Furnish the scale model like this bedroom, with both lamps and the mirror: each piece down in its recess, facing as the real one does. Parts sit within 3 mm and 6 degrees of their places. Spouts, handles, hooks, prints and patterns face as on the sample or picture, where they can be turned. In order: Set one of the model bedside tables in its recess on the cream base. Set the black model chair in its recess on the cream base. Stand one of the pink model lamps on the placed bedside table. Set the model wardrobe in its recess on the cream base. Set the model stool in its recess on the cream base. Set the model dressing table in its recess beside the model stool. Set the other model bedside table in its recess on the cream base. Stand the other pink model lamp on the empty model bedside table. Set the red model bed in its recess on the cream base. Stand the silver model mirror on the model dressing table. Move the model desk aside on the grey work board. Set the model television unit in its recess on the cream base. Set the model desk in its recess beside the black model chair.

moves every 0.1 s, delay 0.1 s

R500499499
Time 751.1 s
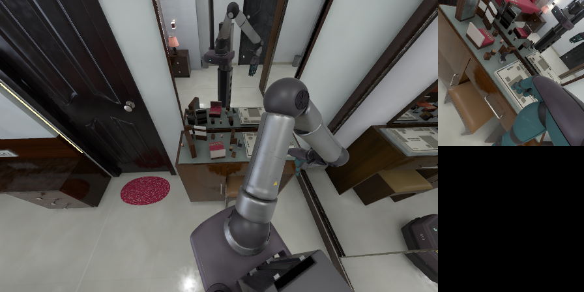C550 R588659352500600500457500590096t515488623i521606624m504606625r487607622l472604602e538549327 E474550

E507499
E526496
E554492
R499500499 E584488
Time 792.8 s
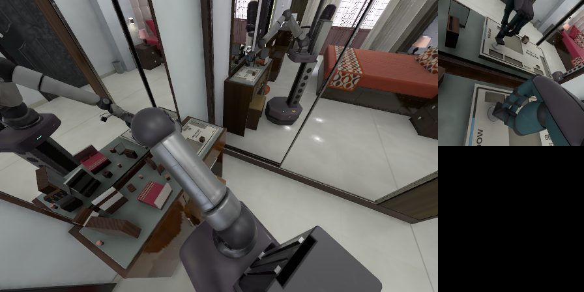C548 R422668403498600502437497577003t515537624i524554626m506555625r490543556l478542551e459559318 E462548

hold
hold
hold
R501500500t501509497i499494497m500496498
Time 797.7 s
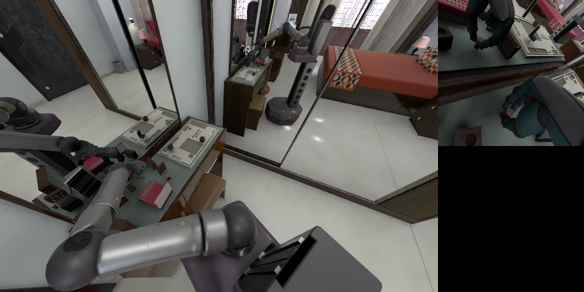C548 R387680357500600500476500597009t515532624i524555626m506557625r490540563l479539557e430593257 E462548

Rl500500498
Rt501510497i498494498r500500497l500500498
Rt501511497r500500497l501501498
Rl500501498
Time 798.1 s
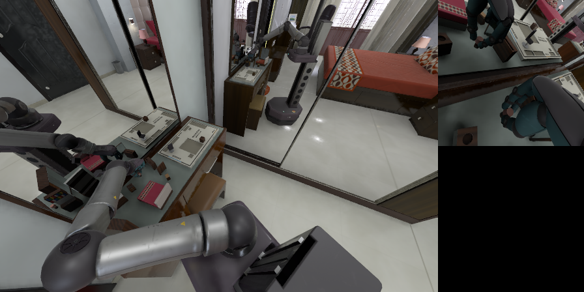C548 R387676357500600500476500597008t515533624i524555626m506557625r490540560l479539555e430591256 E462548

Rm500494498r500501498l500501498
R504497502500499500500
R509492504500497500500
R517486508500494500500i498493497m500494497r499501499l500501499e506477510
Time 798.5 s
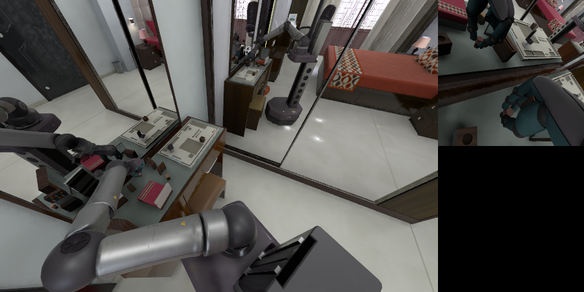C548 R387676357500600500476500597008t515532624i524555626m506557626r491540558l479541552e431590256 E462548

R525480513499492499500
R533477519499489498500
R539476525499487498500r500502499
R544476531499485498500
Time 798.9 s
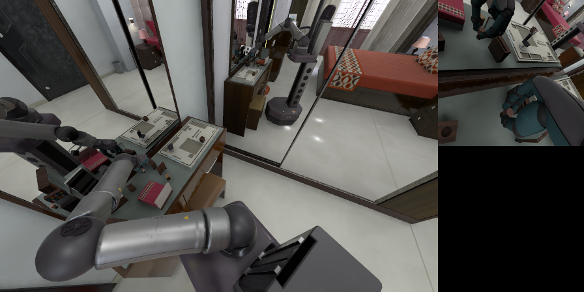C548 R394671361502600499468501595008t515532624i524554625m506557625r490541557l478542551e434580262 E462548

R547477536499483497500e534444559
R550480540500481497500e539451564
R551483544500480496500e543459566
R553487546501479496500e544469566
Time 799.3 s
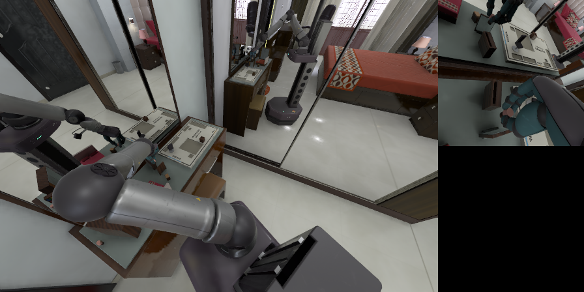C548 R409663372505600499450504587008t515532624i524554625m506557625r490543556l478542551e444560281 E462548

R553490547501479496500e542479563
R553494547501478497500e538488558
R553497548501478497500
R554499548501479497500
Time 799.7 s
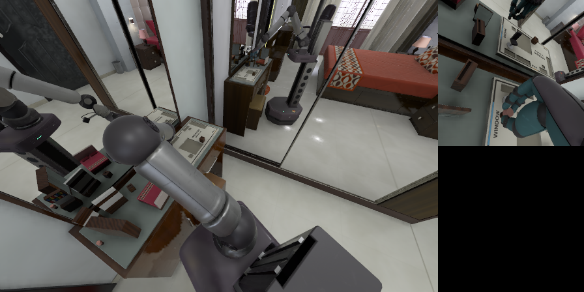C548 R427660388510600501431506572008t515532624i524554625m506557625r490543556l478542551e458551302 E462548

R554502548501479496500
R554505547502480496500e523515548
R552507546502481497500e521519547
R550509544502483498500e521522545
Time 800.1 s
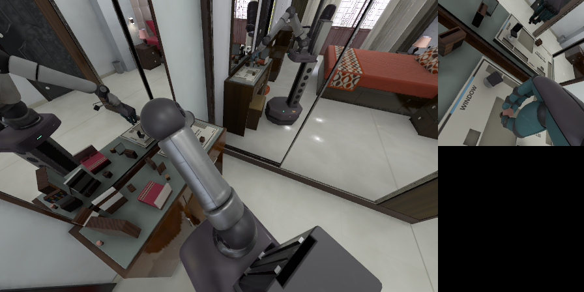C548 R444661404513599505416509553008t515532624i524554625m506557625r490543556l478542551e468554320 E462548

R547510541501484498500e521524543
R542512537501486498500e520525539
R536513532501489499500e518525534
R528514524501492499500
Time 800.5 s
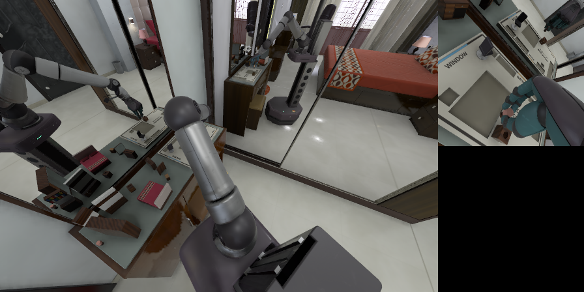C548 R460664419515598509407511536008t515532624i524554625m506557625r490543556l478542551e475561334 E462548

R518512515501495500500
R510509508501497500500
hold
hold
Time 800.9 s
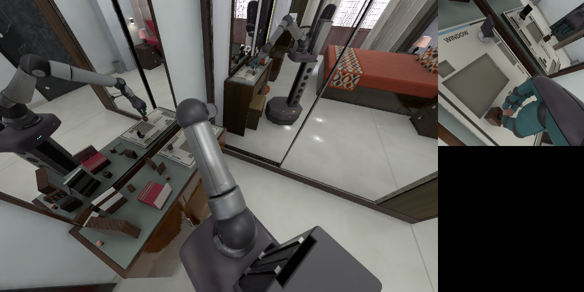C548 R468669426515598511405511529008t515532624i524554625m506557625r490543556l478542551e479567341 E462548

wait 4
R500499499
hold
hold
R500500498501499499500t500512496i499494498
R500502497501499497500
R500503497501499497500
